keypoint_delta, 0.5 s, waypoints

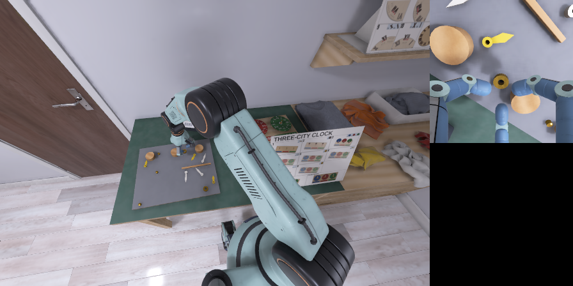R -177 687 430, 0 100 0, -93 0 -37, 30, tips 0 -23 133, 20 12 132, -20 12 132. Base. Head -7 56. Camera 734, 0 83 56, 100 0 0

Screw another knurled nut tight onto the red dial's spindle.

R499533501495499499503499503t500501500i500500501m500499500 B500500500
